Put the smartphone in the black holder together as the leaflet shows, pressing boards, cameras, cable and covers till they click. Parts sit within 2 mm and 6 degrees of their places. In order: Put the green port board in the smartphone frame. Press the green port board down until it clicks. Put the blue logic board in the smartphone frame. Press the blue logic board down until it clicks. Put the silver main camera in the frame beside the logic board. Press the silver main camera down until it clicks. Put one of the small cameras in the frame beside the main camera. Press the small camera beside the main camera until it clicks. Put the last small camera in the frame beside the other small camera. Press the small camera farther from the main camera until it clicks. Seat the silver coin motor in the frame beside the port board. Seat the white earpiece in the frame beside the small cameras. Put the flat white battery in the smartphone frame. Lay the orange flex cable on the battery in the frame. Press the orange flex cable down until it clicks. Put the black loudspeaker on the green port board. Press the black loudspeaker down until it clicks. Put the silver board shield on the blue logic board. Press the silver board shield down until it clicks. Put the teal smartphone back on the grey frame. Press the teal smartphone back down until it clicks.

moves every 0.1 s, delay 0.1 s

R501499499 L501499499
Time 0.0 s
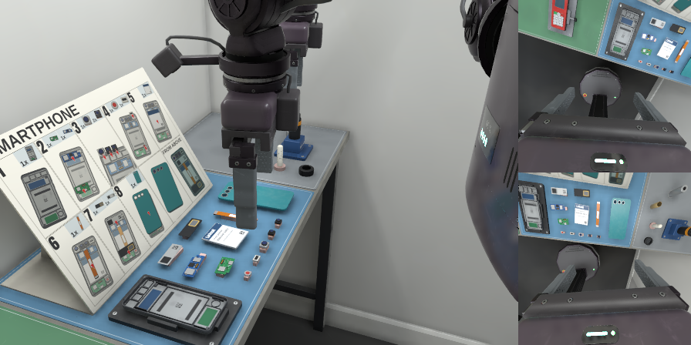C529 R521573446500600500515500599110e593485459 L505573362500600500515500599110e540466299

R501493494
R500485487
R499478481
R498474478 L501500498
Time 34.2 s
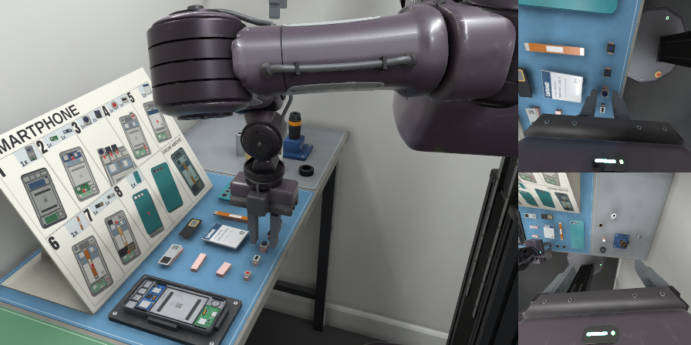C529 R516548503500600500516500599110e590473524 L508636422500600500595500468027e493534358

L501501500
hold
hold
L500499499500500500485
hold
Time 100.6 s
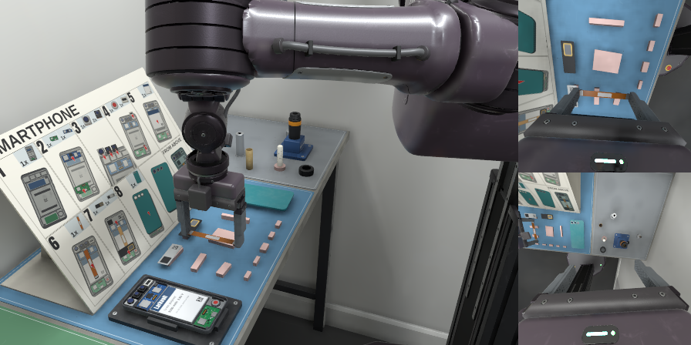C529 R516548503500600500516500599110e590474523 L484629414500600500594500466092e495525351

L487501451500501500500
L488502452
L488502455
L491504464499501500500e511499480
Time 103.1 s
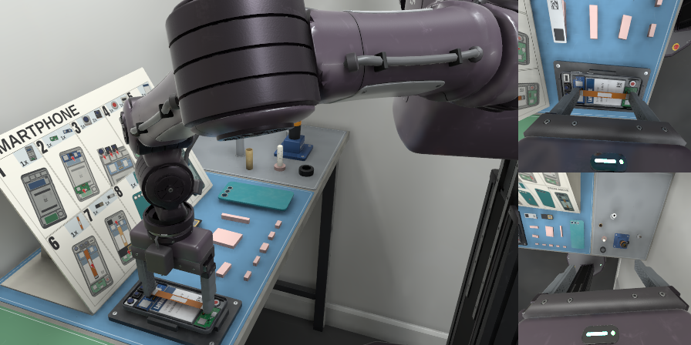C529 R516548502500600500516500599110e590474524 L475633383500600500593500464092e505525327

hold
hold
hold
hold
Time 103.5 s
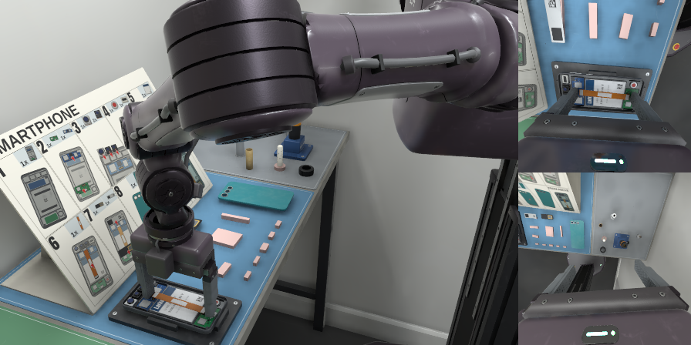C529 R516548502500600500516500599110e590474524 L475634383500600500593500464098e504525327

hold
L501497500
L501495500500500500480
L501496500
L501498499
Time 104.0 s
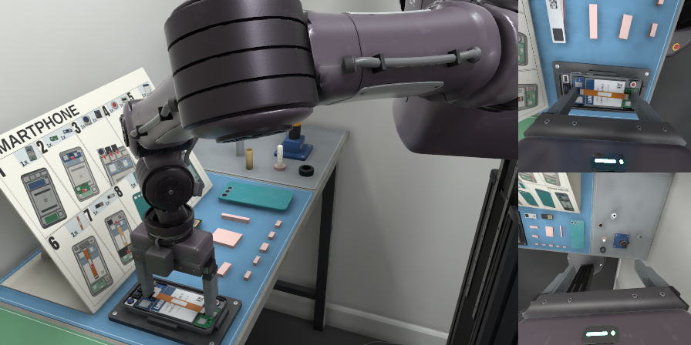C529 R516548502500600500516500599110e590474524 L475633383500600500593500464098e505525327

hold
hold
hold
hold
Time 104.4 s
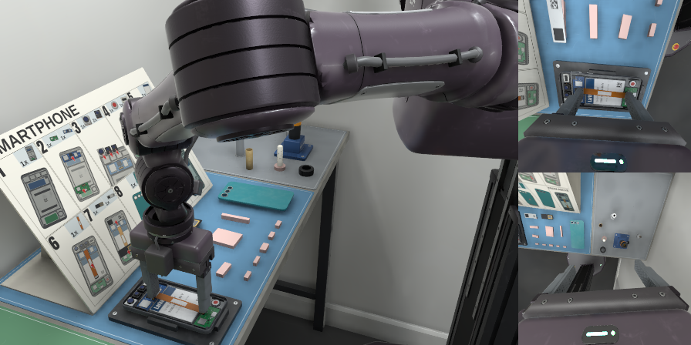C529 R516548502500600500516500599110e590474524 L475633383500600500593500464078e505525327

L501501500
L501502500
L501504500
L500506500
L501507500
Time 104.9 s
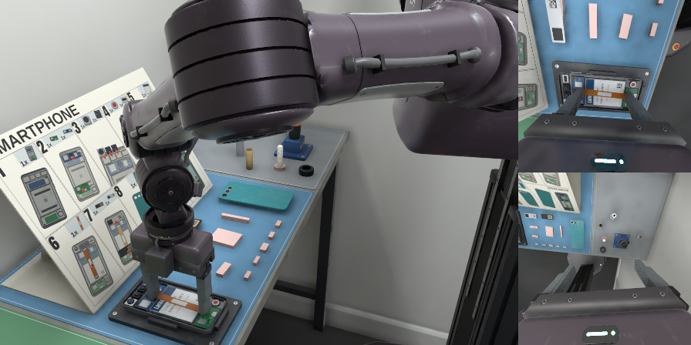C529 R516548503500600500516500599110e590474524 L475634383500600500593500464078e505525327

L501508500
Le499509500
L501508500
hold
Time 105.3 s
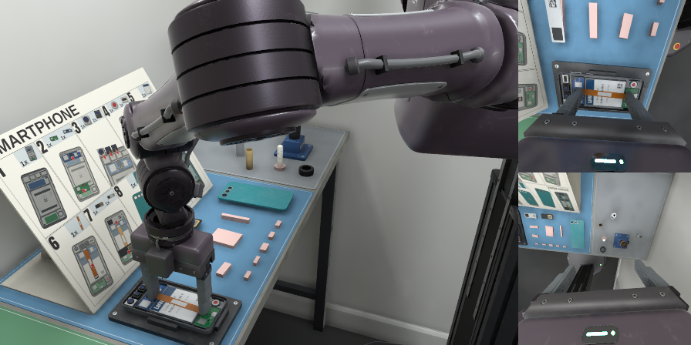C529 R516548503500600500516500599110e590473524 L475634383500600499593500464078e505526327

hold
L501501500
L501494502501500500460
L500487510501499500460
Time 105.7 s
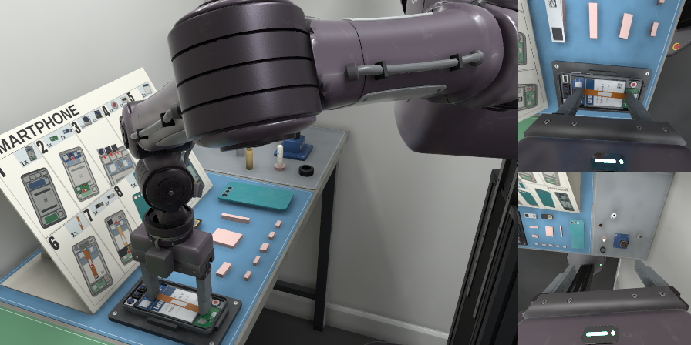C529 R516548503500600500516500599110e590473524 L475634383500600499593499464078e505527327

L500483520500499501460
L500487533
L499491543500499500500e482497535
L498495547500499499466e482499539
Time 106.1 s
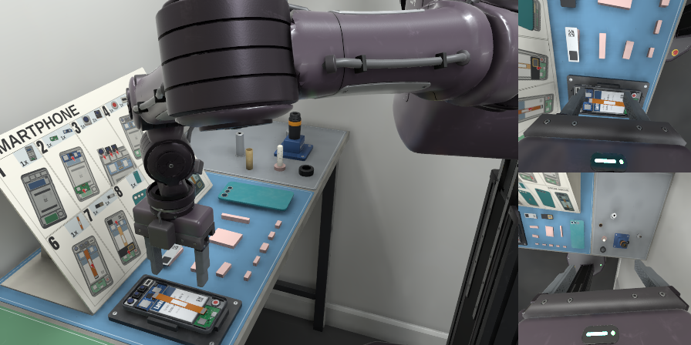C529 R516548502500600500516500599110e590473524 L474628394500600500594500465063e502525332

L497497548e484502541
L498500548500499500500e486505544
L498501547e489506544
L498503547e492507544
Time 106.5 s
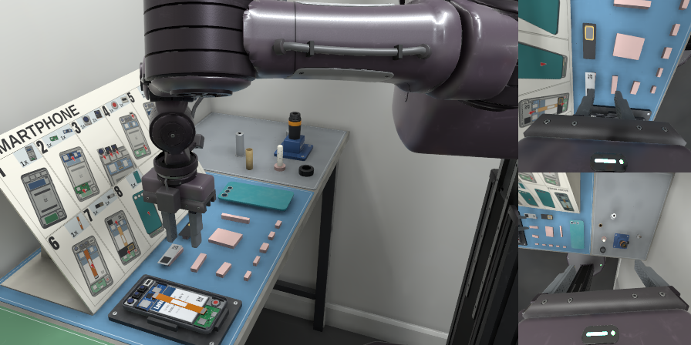C529 R516548503500600500516500599110e590474524 L473628415500600499594499467036e495526350

L498504544501499501500
L498505536
L499506525
L500506514
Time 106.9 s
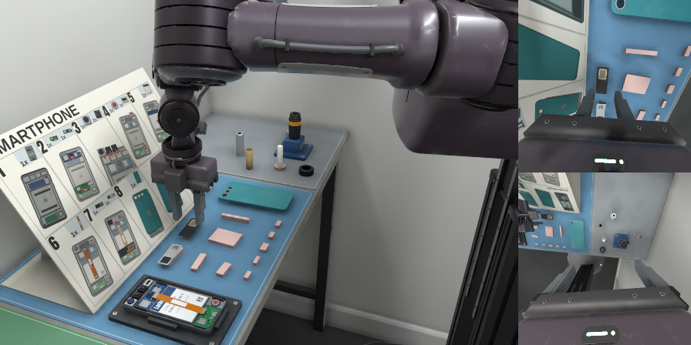C529 R516548503500600500516500599110e590474524 L472630434500600500595500468036e493529368

L500505506
hold
L500500500500500500500
hold
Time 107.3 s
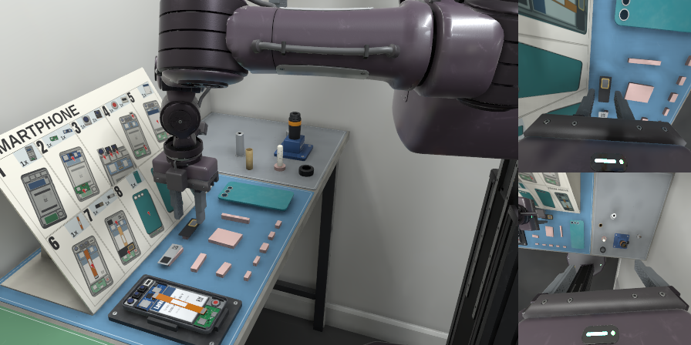C529 R516548503500600500516500599110e590474524 L472632436500600500595500468036e493531372

hold
hold
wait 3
L501499498
hold
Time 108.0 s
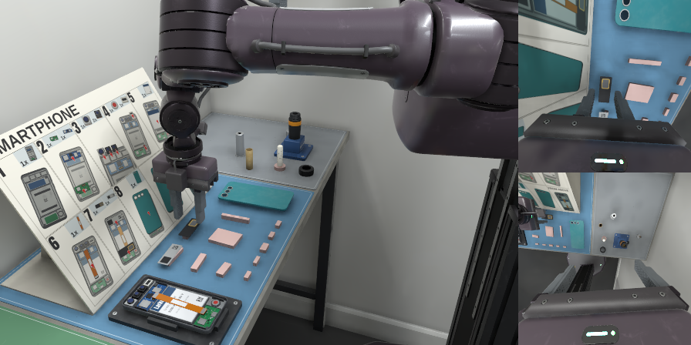C529 R516548503500600500516500599110e590474524 L472632437500600500595500468036e493531373

L501499498
hold
hold
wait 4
L501505499
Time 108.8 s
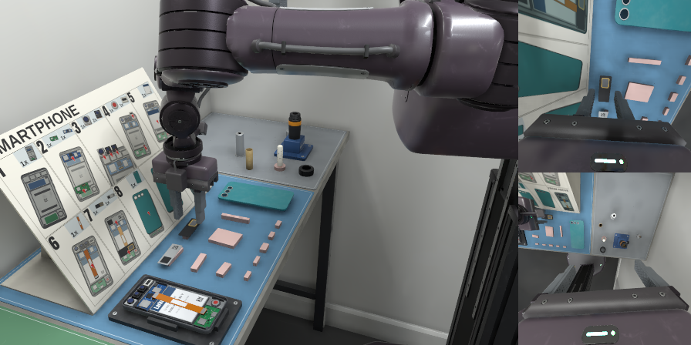C529 R516548503500600500516500599110e590474524 L472632436500600500595500468036e493531372

L501511499
L501511499
L501508499
L500505499
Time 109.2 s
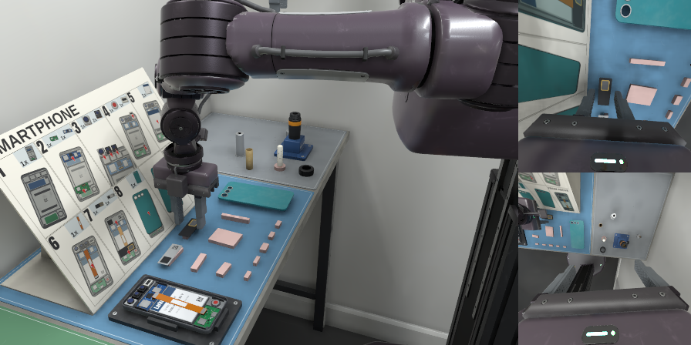C529 R516548503500600500516500599110e590474524 L472636436500600500595500468036e493533373

L500503499
hold
L502500499
L502500499500500500485
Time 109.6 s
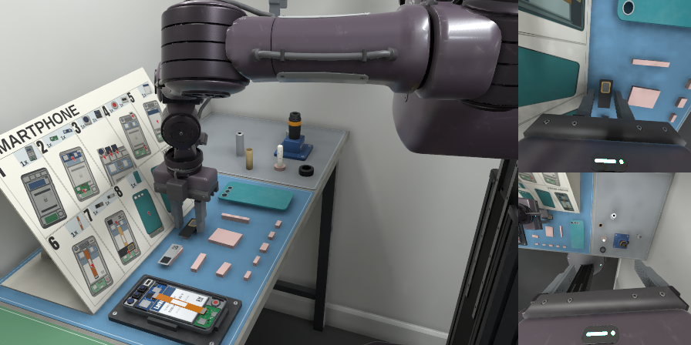C529 R516548503500600500516500599110e590474524 L472637436500600500595500468036e493534374

hold
hold
hold
hold
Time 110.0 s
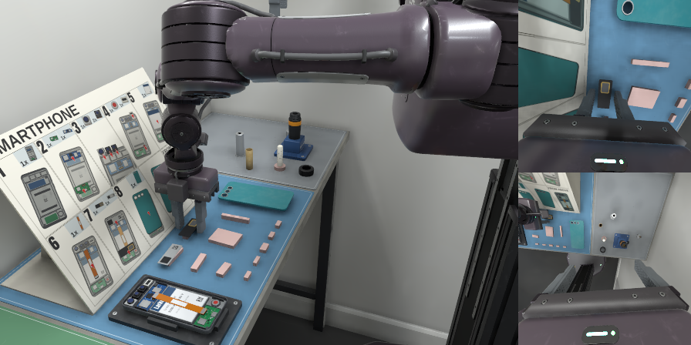C529 R516548503500600500516500599110e590474524 L472638436500600500595500468028e493534374

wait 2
L500499499500500500497
hold
L501499499
hold
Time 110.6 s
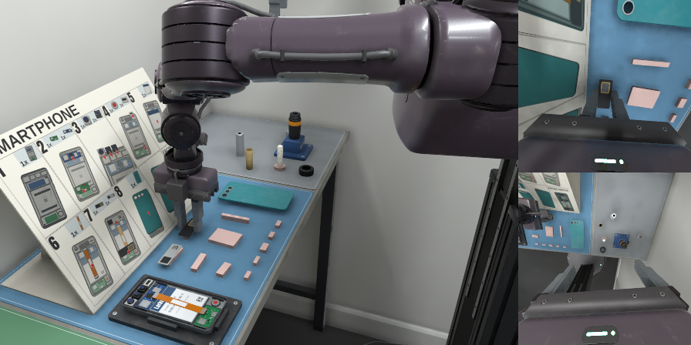C529 R516548503500600500516500599110e590474524 L472638436500600500595500468023e493534374

hold
L501496499
L501492498
L503488491
L505485481
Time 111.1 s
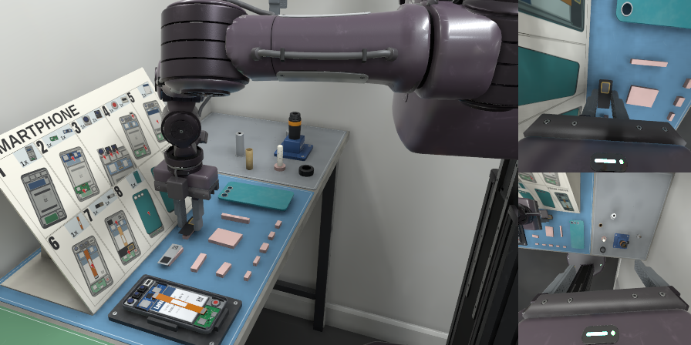C529 R516548503500600500516500599110e590474524 L472636436500600500595500468023e493533373

L508486470501501500500e501487471
Re497499500 L511489461
L513492457500501500500
L513495456
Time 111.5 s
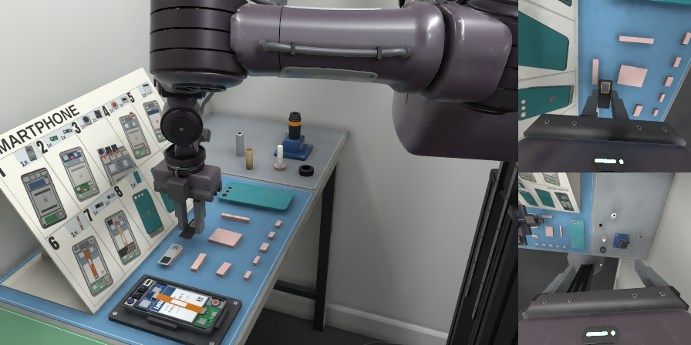C529 R516548503500600500516500599110e590474524 L475630424500600500594500467023e493528360

L513497456
L512497457500501500500
L512499457
L512500456
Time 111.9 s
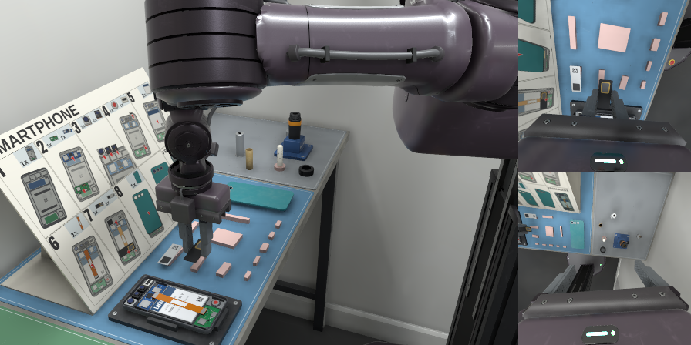C529 R516548503500600500516500599110e590474524 L480629405500600500594500466023e498525341

L513502456
L512503458500501499500
L510504466e517499477
L507505475
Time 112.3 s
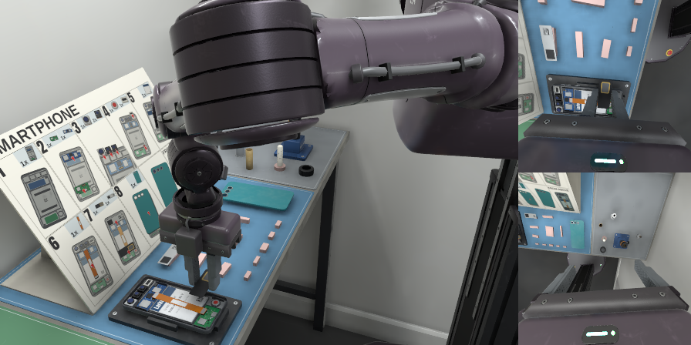C529 R516548502500600500516500599110e590474524 L485630386500600501594500465023e507526324

L505505485
L503504492499500500500
L502502497
hold
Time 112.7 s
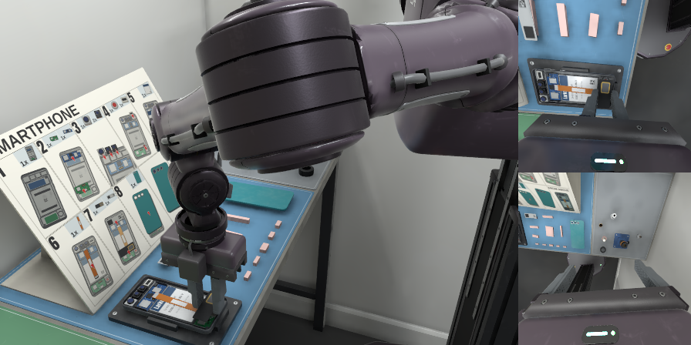C529 R516548502500600500516500599110e590474524 L487632378500600500593500464023e511526318

hold
hold
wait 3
L500500501
hold
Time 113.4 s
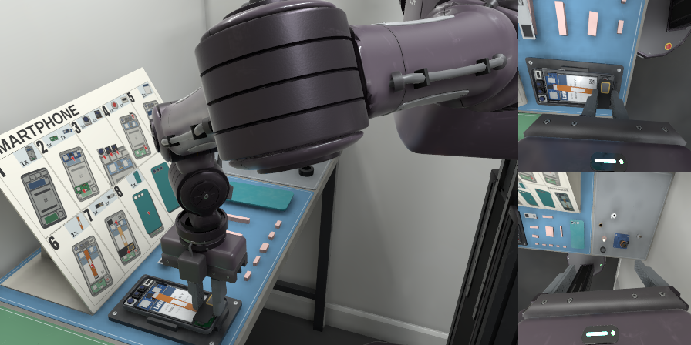C529 R516548502500600500516500599110e590474524 L487632378500600500593500464023e511526318

hold
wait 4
L501501500
L501503500
L501503500
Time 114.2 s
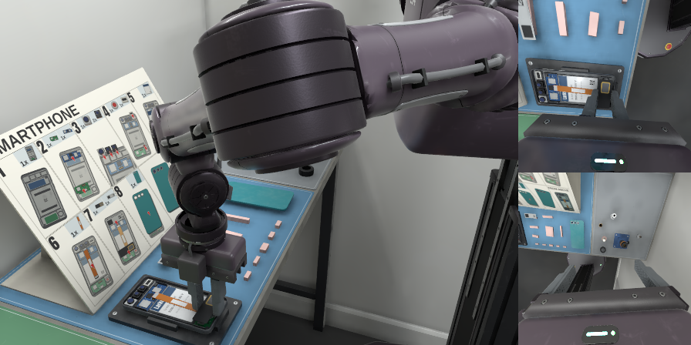C529 R516548502500600500516500599110e590474524 L487633378500600500593500464023e511526319

L501502500500500501506e500506499
hold
hold
hold
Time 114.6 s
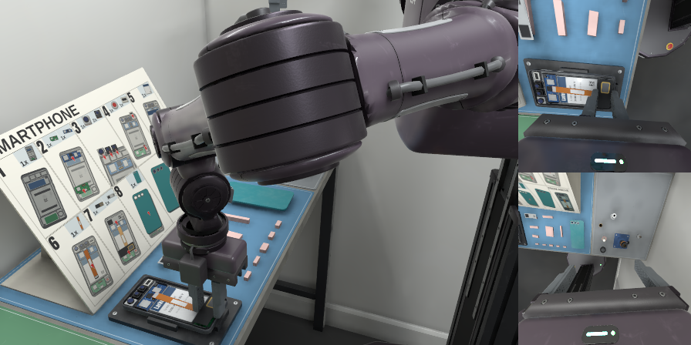C529 R516548502500600500516500599110e590473524 L487634378500600500593500464029e511528318

hold
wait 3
L501498500
L501496500500500500471
hold
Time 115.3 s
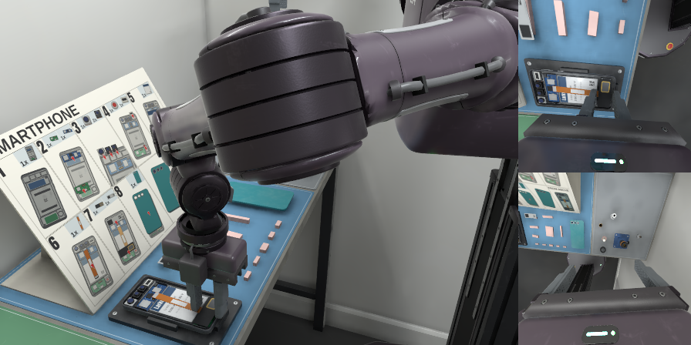C529 R516548502500600500516500599110e590473524 L487633378500600500593500464029e511528318

hold
hold
hold
hold
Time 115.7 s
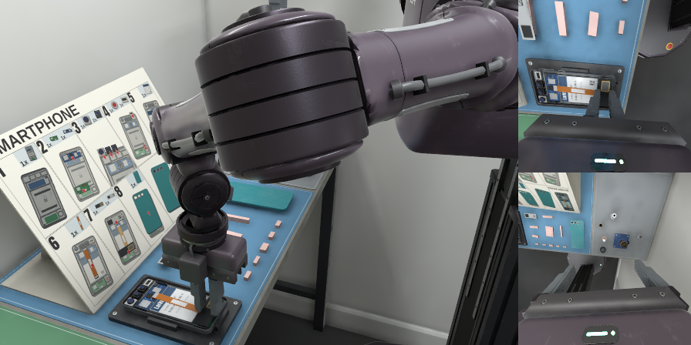C529 R516548502500600500516500599110e590473524 L487633378500600500593500464008e511527318

hold
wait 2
L501501500
L501502500
L501504500
